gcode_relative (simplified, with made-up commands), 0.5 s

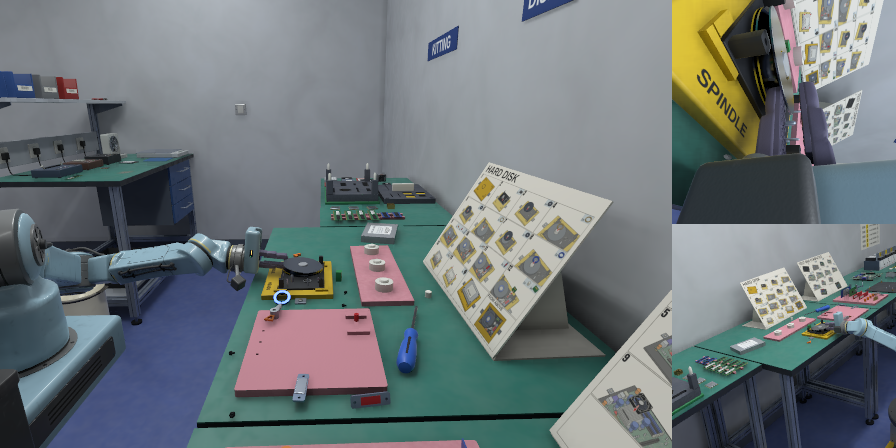R 381 -394 858, 0 -99 -12, 0 -12 99, 12. Base. Camera -508 -496 1219, 96 -3 -29, -3 -100 0

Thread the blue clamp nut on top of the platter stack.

G91 G1 X0.0 Y16.2 Z3.5 A0.0 B0.0 C0.0 S14.8
